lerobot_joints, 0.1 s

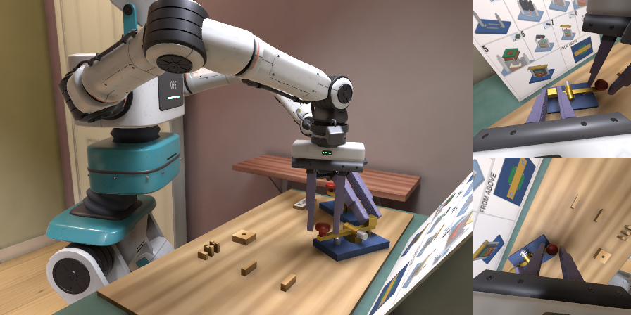R joints 113 37 -124 86 -69 73 138, 524 -245 73, 0 0 -100, -99 15 0, 37. L joints 105 -7 -136 65 -26 8 -26, 624 -174 72, 41 -64 -65, -84 -54 0, 24. Torso joints 310. Base. Camera 444 -926 359, -13 97 -22, 99 14 0
{"right_j1.pos": 113.2, "right_j2.pos": 37.4, "right_j3.pos": -124.3, "right_j4.pos": 86.0, "right_j5.pos": -69.3, "right_j6.pos": 72.5, "right_j7.pos": 138.2, "right_grip.pos": 29, "left_j1.pos": 105.2, "left_j2.pos": -7.2, "left_j3.pos": -136.5, "left_j4.pos": 64.5, "left_j5.pos": -26.0, "left_j6.pos": 8.4, "left_j7.pos": -26.3, "left_grip.pos": 19, "t1.pos": 309.6, "forward.pos": 0.0, "left.pos": 0.0, "turn_left.pos": 0.0}

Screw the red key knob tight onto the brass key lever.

{"right_j1.pos": 112.0, "right_j2.pos": 38.1, "right_j3.pos": -122.3, "right_j4.pos": 85.9, "right_j5.pos": -70.6, "right_j6.pos": 73.7, "right_j7.pos": 110.8, "right_grip.pos": 29, "left_j1.pos": 105.2, "left_j2.pos": -7.1, "left_j3.pos": -136.4, "left_j4.pos": 64.5, "left_j5.pos": -26.0, "left_j6.pos": 8.5, "left_j7.pos": -26.4, "left_grip.pos": 0, "t1.pos": 309.2, "forward.pos": -0.2, "left.pos": 0.0, "turn_left.pos": 0.0}
